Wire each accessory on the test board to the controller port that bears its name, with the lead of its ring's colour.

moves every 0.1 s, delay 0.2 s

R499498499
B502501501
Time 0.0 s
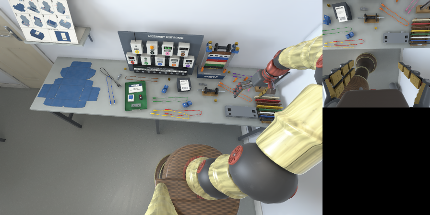C565 R621671348500600500600500494132e572538280

B506504504
B512508507
B518512511
B524515514
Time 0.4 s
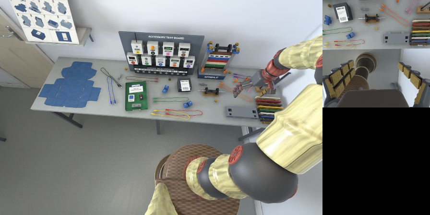C564 R621671349500600500600500494132e572538281

B529518517
B533522520
B536524522
B538525523
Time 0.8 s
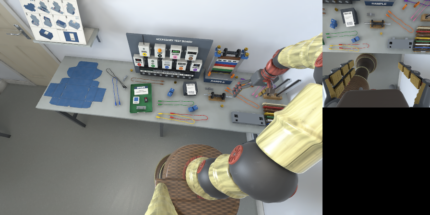C564 R621671349500600500600500494132e573538279

B540526524
B541527525
B540527525
B538526523
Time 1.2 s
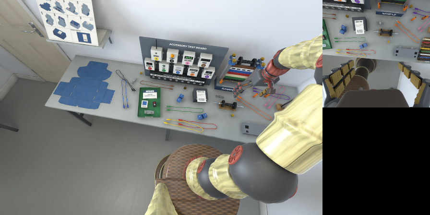C565 R621671349500600500600500494132e572538281

B536524522
R499498497 B533521520
B528518517
B523515514
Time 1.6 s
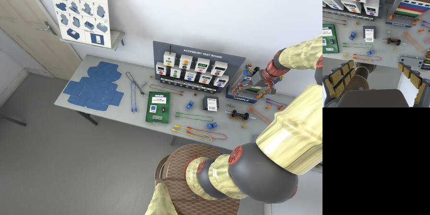C565 R622671348500600500600499494132e574538277

B518512511
B512508507
hold
hold
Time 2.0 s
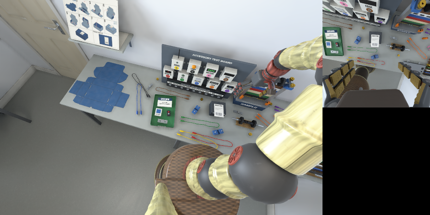C565 R622671347501600500600499494132e572538279

hold
hold
hold
hold
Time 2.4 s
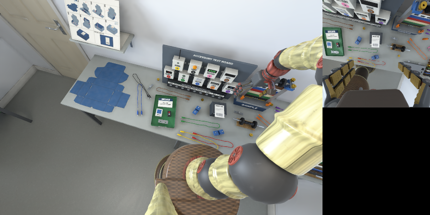C565 R621670348500600500600500494132e572538280

hold
hold
hold
hold
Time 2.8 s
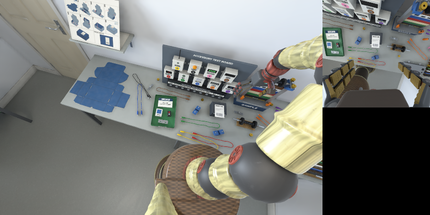C565 R621671348500600500600500494132e572538280

hold
R499499499
R499502499e501505503
R499507499e501510503
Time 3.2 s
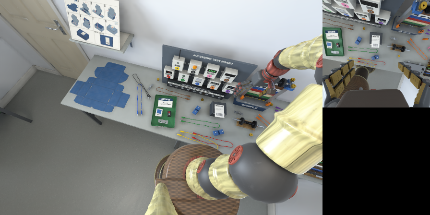C565 R621671348500600500600500494132e572538280

R498513499e501516503
R498517499e501520503
R499522499e502523504
R499525499e503524505
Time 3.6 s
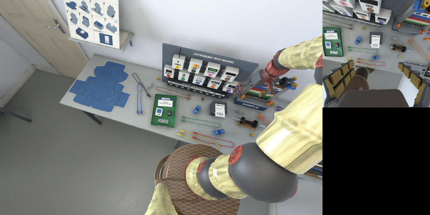C565 R621671348500600500600500494132e572537281

R499522498e502523504
R499519498e501522502
R499518499e501522502
R498520499e501523503
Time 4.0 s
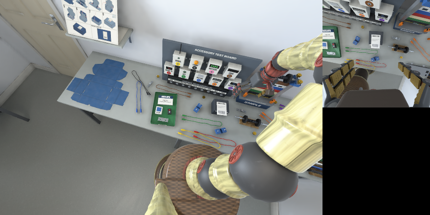C565 R621673348500600500600500494132e573538281

R499519499e501523503
R499520499e501523502
R499520499e501523503
R499519499e501522503
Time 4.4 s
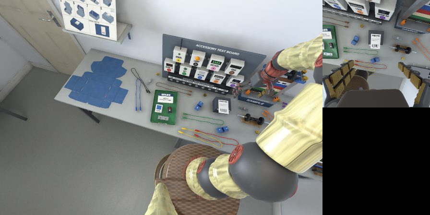C565 R622672348500600500600500494132e573538281

R499518499e501521502
R499519499e501522502
R499520498e501523503
R499519499e501522502
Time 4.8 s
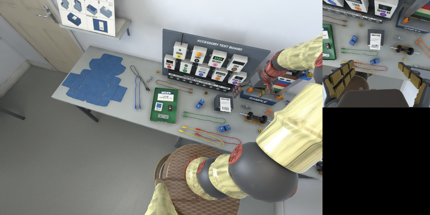C565 R622672349500600500600500494132e573538281

R499518499e501521502
R498518499e501521502
R499519499e501521503
R499518499e501521502
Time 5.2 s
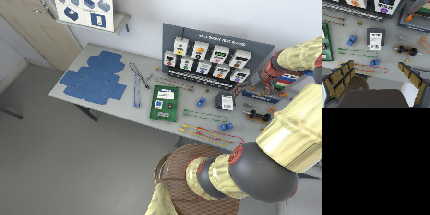C565 R622673348500600500600500494132e573538281

R499517499e501521502
R499517499e501521502
R499517499e501521502
R499514499e500520501
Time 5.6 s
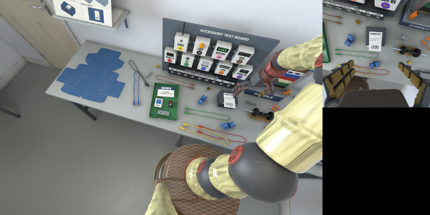C565 R621672348500600500600500494132e573538281

R499509499e499516500
R499503499
hold
hold
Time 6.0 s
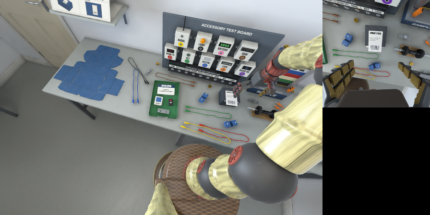C565 R621671348500600500600500494132e572538281

hold
hold
R489500498502501500500
R477501497505503500500
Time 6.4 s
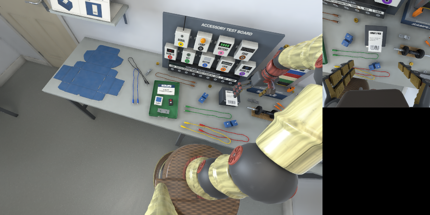C565 R621671349500600500600500494132e572538281

R463502496508505499500
R453503495511506499500
R443505495513507498500
R438506495514508498500
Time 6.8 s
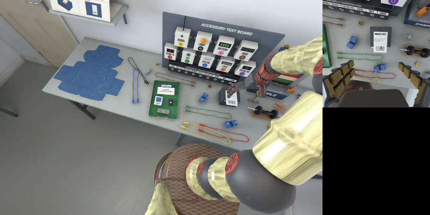C565 R613672348501600506599500490132e567536276

R435506495514508498500
R437505495514507498500
R446505495513506499500
R455504496511505499500
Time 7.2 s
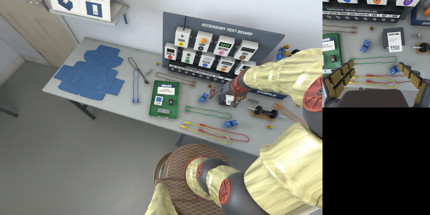C565 R586675347508596527597498477132e555533263

R464503497508504499500
R471502498506503499500
R481501498504502500500
hold
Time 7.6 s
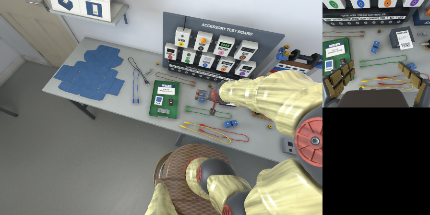C565 R568677346514591539595499470132e549533253

hold
R501500500
hold
hold
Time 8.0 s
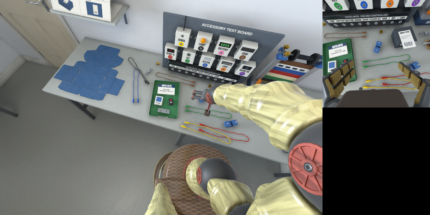C564 R565677346514590541595500469132e548537249

hold
R501497498e499504495
R501497498
hold
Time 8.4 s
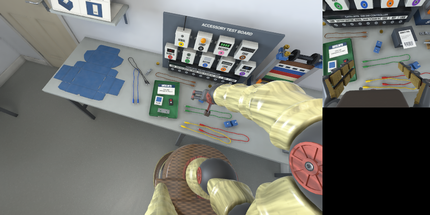C564 R565677346514590541595500469132e548536249

hold
hold
R510501504498499501500
R520503508496498502500
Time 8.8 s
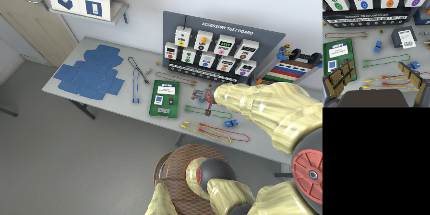C564 R565675346514590541595500469132e548536247

R531507515494498502500
R536508517492497502500
R544508520490496503500
R552509524489495503500
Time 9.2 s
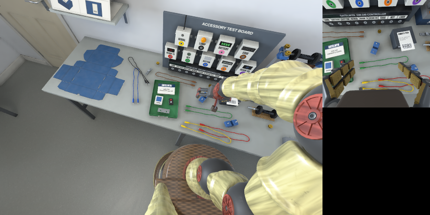C564 R574678350511593535596500471132e550533259

R557512527488495503500
R558514527487495502500
R554517525488496501500
R547520523490497500500
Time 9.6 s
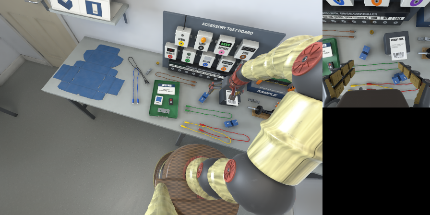C565 R595683360503598519598501478132e562537279

R539523519492497500500
R532526516494498500500
R526527514496499499500
R521527512497500499500
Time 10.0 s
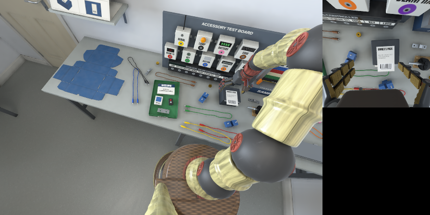C565 R614692369500600505598501483132e576548298

R516525509
R512521507499500499500
R507513504
hold
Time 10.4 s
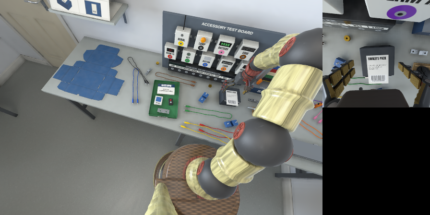C565 R622704373499600500598501483132e584559308

R499499499
R499498499
hold
R499503499
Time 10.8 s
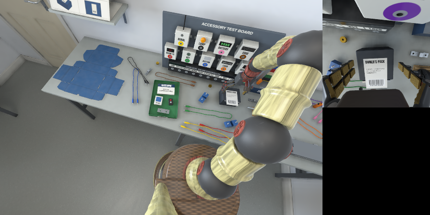C565 R624707374500600500599500483132e586562311

R497509498
R496515498
R497517498
R499517499
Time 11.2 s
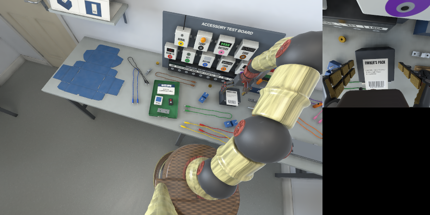C565 R623710374500600500599500483132e586563312

R500515499
R499511499
hold
hold
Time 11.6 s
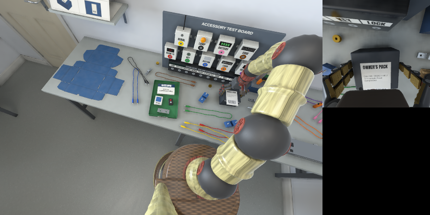C565 R623717374500600500599500483132e588568314

hold
hold
hold
hold
R498498500
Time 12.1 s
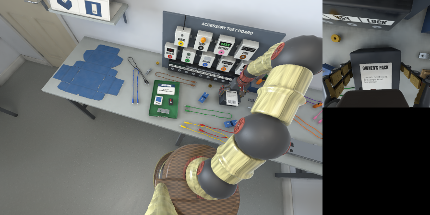C565 R623718374500600500599500483132e588568315

hold
R499498500
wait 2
R499499499500500500480
hold
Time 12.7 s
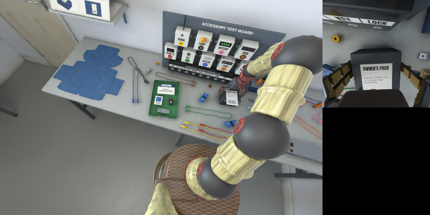C565 R623718374500600500599500483132e588569315

R499498499
hold
hold
hold
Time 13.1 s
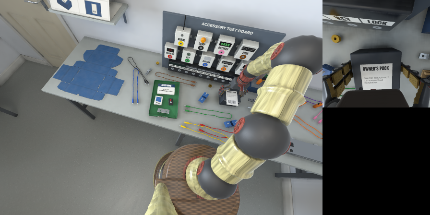C565 R623718374500600500599500483127e588569315

hold
hold
hold
hold
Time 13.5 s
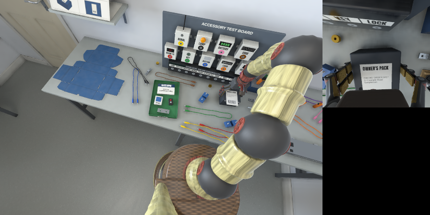C565 R623718374500600500599500483120e588569315

R498499495
R498499491
R498499486
R498499483
R498498481499500500500
R498498481
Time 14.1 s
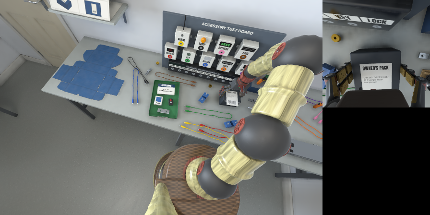C565 R623718372500600501599500483120e588567313

R499497482
R499497483
R499496488
hold
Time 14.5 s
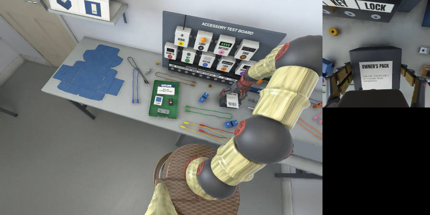C565 R622718367500600501599500483120e588566311

hold
hold
R499495495
R499495492
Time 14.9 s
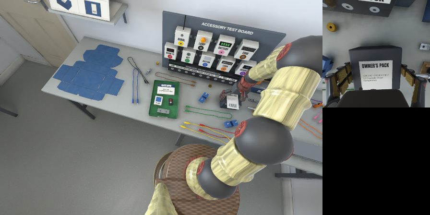C565 R622719365500600501599500483120e588566310

R499494490
R498494489
R498494491
hold
